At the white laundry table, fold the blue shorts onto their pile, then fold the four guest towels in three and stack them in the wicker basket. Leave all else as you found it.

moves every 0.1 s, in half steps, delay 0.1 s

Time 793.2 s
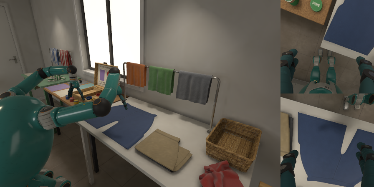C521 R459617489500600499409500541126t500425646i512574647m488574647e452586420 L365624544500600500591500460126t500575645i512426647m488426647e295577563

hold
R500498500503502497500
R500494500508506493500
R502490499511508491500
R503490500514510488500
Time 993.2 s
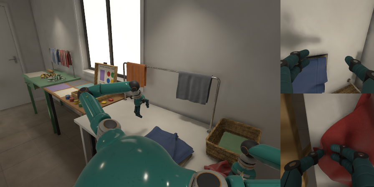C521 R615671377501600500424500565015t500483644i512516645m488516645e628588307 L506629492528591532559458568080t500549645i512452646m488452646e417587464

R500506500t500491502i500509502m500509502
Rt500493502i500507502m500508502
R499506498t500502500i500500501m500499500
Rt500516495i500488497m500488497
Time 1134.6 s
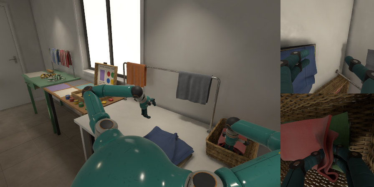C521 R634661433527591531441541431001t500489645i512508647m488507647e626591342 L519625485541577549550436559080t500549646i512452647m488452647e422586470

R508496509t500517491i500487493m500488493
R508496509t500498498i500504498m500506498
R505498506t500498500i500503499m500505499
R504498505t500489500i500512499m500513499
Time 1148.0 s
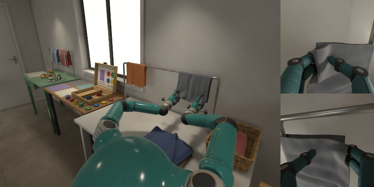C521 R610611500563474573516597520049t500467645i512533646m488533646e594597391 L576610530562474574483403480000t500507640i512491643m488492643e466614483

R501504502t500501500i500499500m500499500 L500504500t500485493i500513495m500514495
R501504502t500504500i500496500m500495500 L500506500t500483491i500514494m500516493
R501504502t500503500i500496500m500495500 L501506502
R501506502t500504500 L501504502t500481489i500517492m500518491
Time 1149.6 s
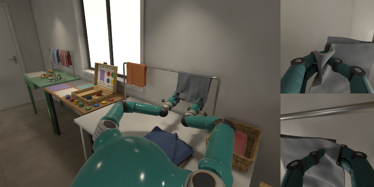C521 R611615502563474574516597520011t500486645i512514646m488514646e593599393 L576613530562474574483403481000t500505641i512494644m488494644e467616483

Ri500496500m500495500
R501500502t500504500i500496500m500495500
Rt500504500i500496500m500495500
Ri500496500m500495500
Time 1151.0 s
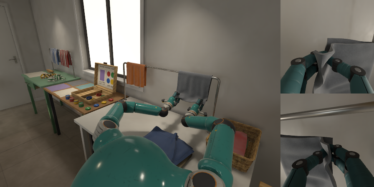C521 R611616502563474573516597520000t500493646i512504647m488504648e593600393 L576613530562474574483403481000t500505641i512494644m488494644e467616483

R487484482 L484488485498500501500
R483480477497498500500 L480480480497500503500
R482478476497498503500 L480478480497500503500
R479474476497500503500 L480476477498500504500
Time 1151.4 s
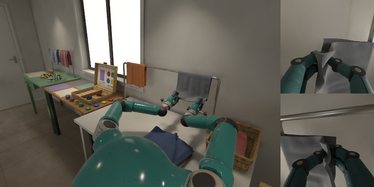C521 R608613499562475574516597519000t500493646i512504647m488504648e595596391 L574611527563476574484403482000t500505641i512494644m488494644e464614483

R481474474 L478474477497500503500
R481468474497500503500 L478470477497500503500e476470500
R481468474 L479470479497500503500e480468499
R481462474497500503500 L480464477495500504500
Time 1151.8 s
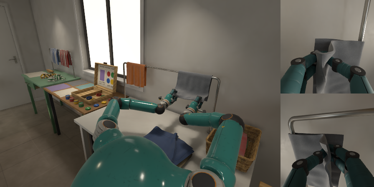C521 R604607493563478575514598516000t500493646i512504647m488504648e597590387 L569605522563479574486402484000t500505641i512494644m488494644e458609483

R482462476495500504500e503460482 L479460479495500504500
R482456476495500504500e500456482 L479456479495500504500
R479454476495500504500 L479454479495500504500
R482448476497500503500 L480450480495500504500
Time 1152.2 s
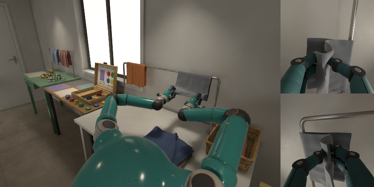C521 R600599487563482575512598513000t500493646i512504647m488504648e598581383 L564597517564483575489401487000t500505641i512494644m488494644e453602482

R482450476495500504500 L482450479495500504500
R482446476495500504500 L482446479494500502500
R482444476495500504500 L479446479494500502500
R482444476495500504500 L479446479495500504500
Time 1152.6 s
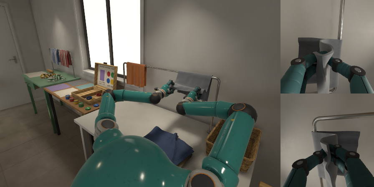C521 R596587482563486576509599510000t500493646i512504647m488504648e599573378 L560586512565487575492401490000t500505641i512494644m488494644e449595481

R479444476495500504500 L478444477495500504500
R478442474494502505500e489458475 L479442476495500504500
R478442474494502505500e486458475 L478444474494500505500
R478442474494500505500 L478444474494500505500
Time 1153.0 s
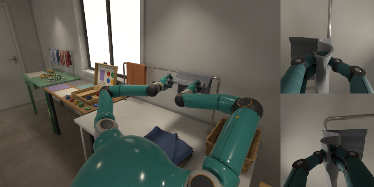C521 R591575477564491576506600506000t500493646i512504647m488504648e598565373 L555573507565492576495400493000t500505641i512494644m488494644e446589479

R479442473494500505500e499478480 L479442476494500505500
R479442473494500505500e503488485 L479444476494500505500
R481446474494500505500e502494490 L479444476494500505500
R479444476494500505500e500494494 L479446476494500505500
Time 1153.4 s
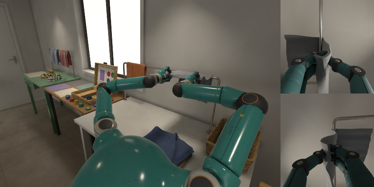C521 R586562471564497577502600502000t500493646i512504647m488504648e597559369 L550561502565498576499400498000t500505641i512494644m488494644e443582476

R478446474494500505500e497494497 L478446474493500504500
R479450473495500504500e496494498 L477450473493500504500
R478452471495500504500e490486495 L477454473494500505500
R475452471495500507500 L475452471494500505500
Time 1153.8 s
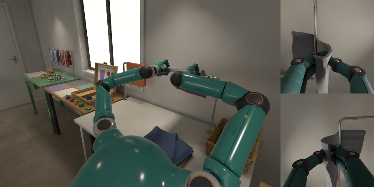C521 R581551465564503577499600497000t500493646i512504647m488504648e596558367 L545550496565504576502400503000t500505641i512494644m488494644e443577474

R474452470492500507500 L474454470492500507500
R474454470492502507500 L474454470492500507500
R474456470494500505500e484490503 L475458468492500507500
R475462468494500505500e487494503 L474464470494500505500e503472485
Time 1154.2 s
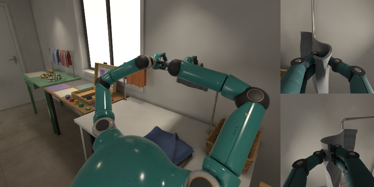C521 R576540458564510576494599492000t500493646i512504647m488504648e592552365 L540540489565511575507401508000t500505641i512494644m488494644e444571472

R475468468494500505500t500533477 L477468470494500505500
R473470468494500505500 L474472470494500505500
R474478470494500505500 L474478470494500505500
R475484471494500505500 L474482470494498505500
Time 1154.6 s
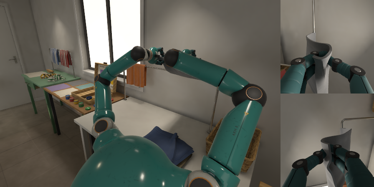C521 R570533451563516576490599487000t500493646i512504647m488504648e589549365 L534533483564517575511401513000t500505641i512494644m488494644e444566469

R474486470494502505500 L475486471494500505500
R475488471494502505500 L477488470495500504500
R477490473495500504500 L477490473495500504500
R478492474495500504500 L479492476495500504500
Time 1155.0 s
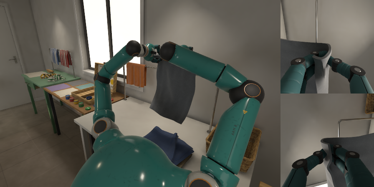C521 R564530445563522574486598483000t500493646i512504647m488504648e585546363 L529530476563522574515402517000t500505641i512494644m488494644e444563467

R480494477495500504500 L482494479495500504500
R488496486 L488496486
hold
hold
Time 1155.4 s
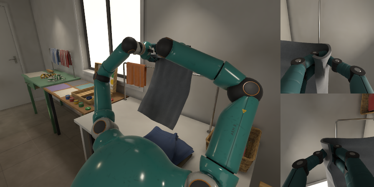C521 R560528440562525574484597480000t500493646i512504647m488504648e583544362 L525528472563526573517403519000t500505641i512493644m488494644e444561465

hold
hold
L500500500
hold
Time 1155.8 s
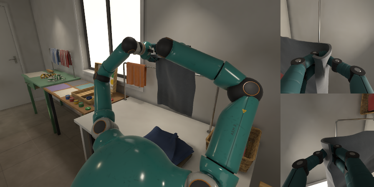C521 R560528440562526574484597480000t500493646i512504647m488504648e583544362 L525529472563526573517403519000t500505641i512493644m488494644e444561465

hold
B499502500
B497505500
B496508500
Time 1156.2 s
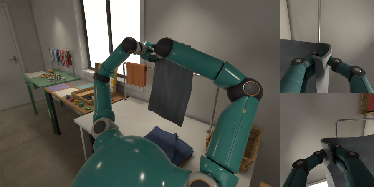C521 R561528440562526574484597480000t500493646i512504647m488504648e583544362 L525529472563526573517403519000t500505641i512493644m488494644e444561466

B495511500
B494513500
B493515500
B492518501
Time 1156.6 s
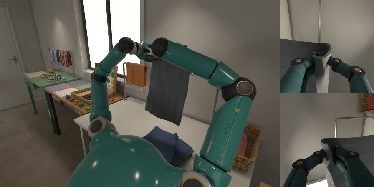C521 R556528442562526574484597480000t500493646i512504647m488504648e578544364 L520529473563526573517403519000t500505641i512493644m488494644e439561467

B490520501
B489522500
B488524500
B488526500
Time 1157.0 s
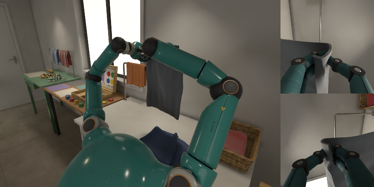C521 R546528444562526574484597480000t500493646i512504647m488504648e569544366 L510529476563526574517403519000t500505641i512493644m488494644e430561469

B487528501
B486530501
B485532500
B484533500
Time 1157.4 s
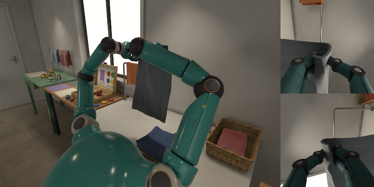C521 R533528448562526574484597480000t500493646i512504647m488504648e556544370 L497529479563526574517403519000t500505641i512493644m488494644e417561473

B483534501
B483536501
B483537500
B482537500
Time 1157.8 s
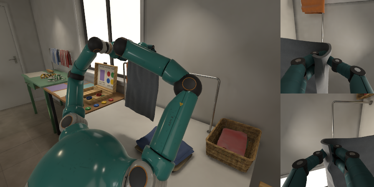C521 R517528452562525574484597480000t500493646i512504647m488504648e539544374 L481529484562526574517403519000t500505641i512493644m488494644e400561477

B482538501
B481539501
B481539501
B481539500
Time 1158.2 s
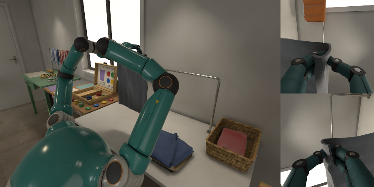C521 R498528457562526574484597480000t500493646i512504647m488504648e521544379 L462529489562526574517403519000t500505641i512493644m488494644e382561482

B482539500
B482539501
B481539501
B481539501
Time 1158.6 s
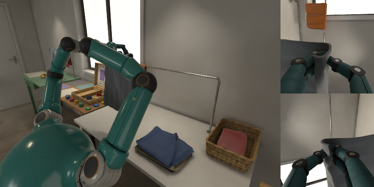C521 R479528462562526574484597480000t500493646i512504647m488504648e503544385 L444529494562526574517403519000t500505641i512493644m488494644e363561487

B481539500
B482537500
B483536501
B483535501
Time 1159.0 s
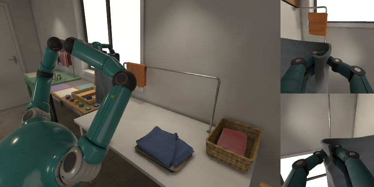C521 R461528467562525574484597480000t500493646i512504647m488504648e484544389 L425529498562526574517403519000t500505641i512493644m488494644e344561491

B484534500
B485533500
B485532501
B485529501
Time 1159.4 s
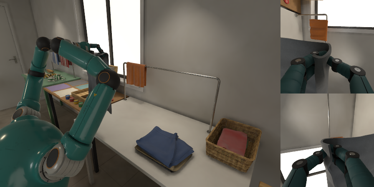C521 R444528472562525575484597480000t500493646i512504647m488504648e468544394 L408529503562526574517403519000t500505641i512493644m488494644e328561496

B486528500
B488526500
B489524501
B490522501
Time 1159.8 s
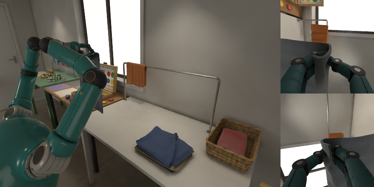C521 R431528475561525575484597480000t500493646i512504647m488504648e454544397 L395528506562526574517403519000t500505641i512493644m488494644e314561499

B490520500
B491517500
B493515500
B494513500
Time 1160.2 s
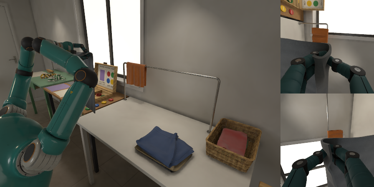C521 R421528478561525575484597480000t500493646i512504647m488504648e445544400 L385529509562526574517403520000t500505641i512493644m488494644e305561501

B495510500
B496508500
B498505500
hold
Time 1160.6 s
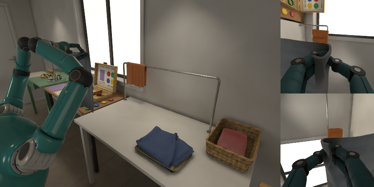C521 R416528479561526575484597480000t500493646i512504647m488504648e440544401 L380529510562526574517403520000t500505641i512493644m488494644e299561503

hold
hold
hold
hold
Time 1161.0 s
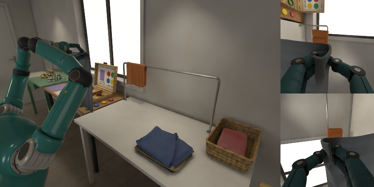C521 R416528479561526575484597480000t500493646i512504647m488504648e439544401 L380529510562526574517403519000t500505641i512493644m488494644e299561503

hold
hold
hold
hold
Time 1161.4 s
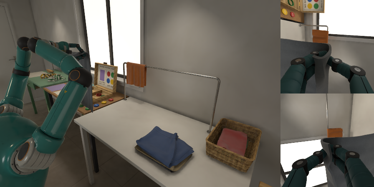C521 R416528479561526575484597480000t500493646i512504647m488504648e439544401 L380529510562526574517403520000t500505641i512493644m488494644e299561503

R504502502 L504502502
R510506502 L511506504
R515510505498500501500 L515510505498500501500
R519510507 L518512506
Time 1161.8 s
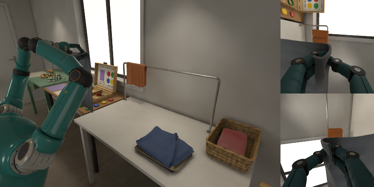C521 R417529479561526575484597480000t500493646i512504647m488504648e440544401 L381529511562526574517403520000t500505641i512493644m488494644e300561503

R522512507498500501500 L522514507498500501500
R523516509498500501500 L526516509498500501500
R528518511497500503500 L528516511498500501500
R530518511 L530518511497500503500
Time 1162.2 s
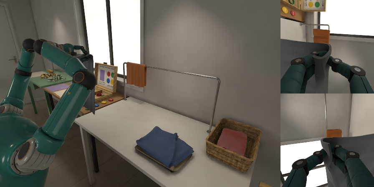C521 R421532481561527574483596479000t500493646i512504647m488504648e444547401 L385532512562527574518404521000t500505641i512493644m488494644e302561504

R533520511498500501500 L533520511
R536520511497500503500 L536522511498500501500
R537522513 L539524514497500503500
R540524513497502503500 L540524516
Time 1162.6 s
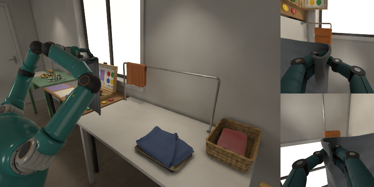C521 R428536484561530574481596477000t500493646i512503647m488504648e449550401 L393537515561529573519404522000t500505641i512493644m488494644e307562505

R541524514497502503500 L540524516497500503500
R541524514497500503500 L541526514
R544526515497500503500 L543526513497500503500
R544528515497500503500 L544528515497500503500
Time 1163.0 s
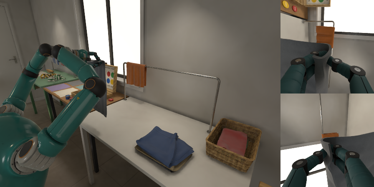C521 R437542487561532573480595475000t500493646i512503647m488504648e454554401 L402542518561532573521405525000t500505641i512493644m488494644e312564507

R546528516497500503500 L544528515497500503500
R546526516497500503500 L543528516e525504502
R544526515497502503500 L543526516498502501500e524502500
R544526515497502503500 L544526515497502503500
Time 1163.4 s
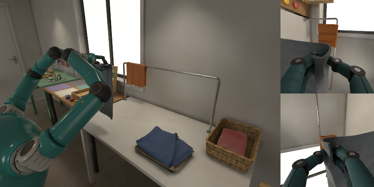C521 R447548490560535572478594473000t500493646i512503647m488504648e459559400 L411548521560535572523406527000t500505641i512493644m488494644e319565507

R544526515497500503500 L543526516497500503500
R541526514497500503500 L543526516497500503500
R540524513497500503500 L541524514497500503500
R540522513 L540524513
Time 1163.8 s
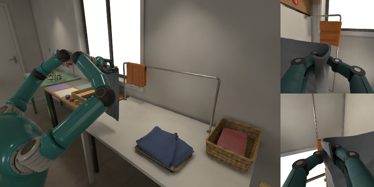C521 R457554493560538571476592470000t500493646i512503647m488504648e463564399 L421554525560538571525408529000t500505641i512493644m488494644e326566508

R539524514497500503500 L537524513498500501500
R537522513 L536522514497500503500
R533520511498500501500e509508492 L533520511
R532518509498500501500 L530520511498500501500
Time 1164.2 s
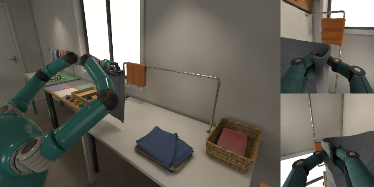C521 R465559496559541570474591469000t500493646i512503647m488504648e467568398 L430559528559541570527409531000t500505641i512493644m488494644e332568507

R529516509497500503500 L528518511498500501500
R526516509 L526516509498500501500
R522516507 L522514507498500501500
R518512506498500501500 L518512506i500519490
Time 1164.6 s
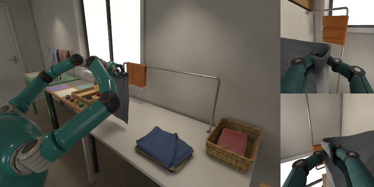C521 R472563499558543569473590467000t500493646i512503647m488504648e468570397 L436563530558543569528410532000t500505641i512493644m488494644e337570507

R514508504 L514508504
R511506504 L510506505498500501500
R507504502 L505504503t500479487m500520490
hold
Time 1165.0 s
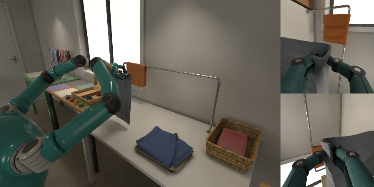C521 R475565500558544569472590466000t500493646i512503647m488504648e469571397 L440565531558544569528410533000t500505641i512494644m488494644e340571507

R500500500
hold
hold
hold
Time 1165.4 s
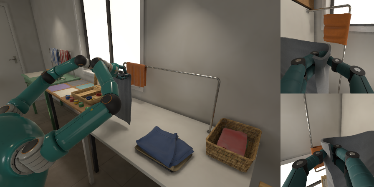C521 R476565500558544569472590466000t500493646i512503647m488504648e469571397 L440566531558544569529410533000t500505641i512493644m488494644e341571506

hold
hold
hold
hold
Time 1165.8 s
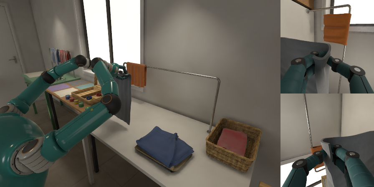C521 R476565500558544569472590467000t500493646i512503647m488504648e469571397 L440566531558544569529410533000t500505641i512493644m488494644e340571506

hold
hold
hold
hold
hold
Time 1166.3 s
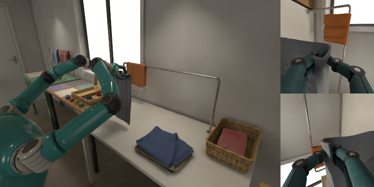C521 R476565500558544569472590467000t500493646i512503647m488504648e469571397 L440566531558544569529410533000t500505641i512493644m488494644e340571506

hold
hold
R499512498 L500512500
R499526498500502503500 L499526498
R499532496 L497534497
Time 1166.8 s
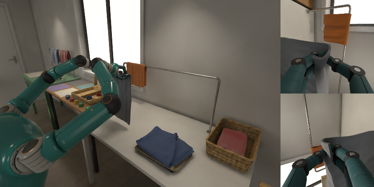C521 R475566500558544569472590467000t500493646i512503647m488504648e469572397 L440567531558544569528410533000t500505641i512493644m488494644e340571507

R496530493 L495534497
R491530487 L491534492499502498500
R486530483498500501500 L488530486e484506509
R482528479497500503500 L483528480497500503500
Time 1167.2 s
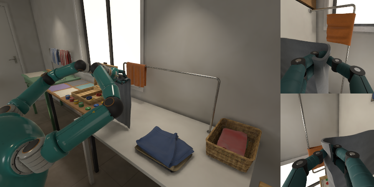C521 R474573498558544568471590467000t500493646i512503647m488504648e472574396 L439574530559544568528410533000t500505641i512493644m488494644e338575509

R479524473495500504500 L478526474
R474520470494500505500 L474522470495500504500
R473514468494500505500 L473516468492500507500
R471514467492500507500 L471514467492500507500
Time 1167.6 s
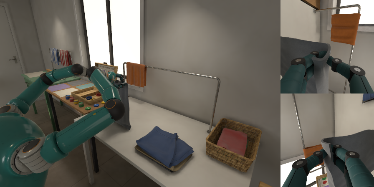C521 R470579492557548567469588464000t500493646i512503647m488504648e473575393 L434580524558546567530411535000t500505641i512493644m488494644e334575511

R471516467492500507500 L473516465492500507500
R473522468492500507500 L473520465492500507500
R474524470492500507500 L473524468492500507500
R475526471492500507500 L474528470491500508500
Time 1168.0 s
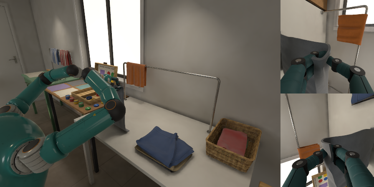C521 R463583485555553565465585460000t500493646i512503647m488504648e474575390 L428584517556552565534415540000t500504641i512493644m488494644e332575511

R475530471492500507500 L475528471491500508500
R475530471492502507500e501496492 L477530470492500507500
R475530471492502507500 L477530470492500507500e490498501
R477528473492500507500 L475528471492500507500
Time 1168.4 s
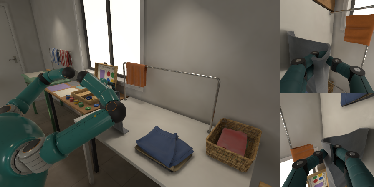C521 R458589478552559561461581455000t500493646i512503646m488504648e475575389 L422590510553559561538419545000t500504641i512493644m488494644e330576512

R477528473492500507500 L475528471494498505500
R478528474492500507500 L478530474494498505500
R479528476494500505500 L479528476494500505500
R480526477494500505500 L481526474493500504500
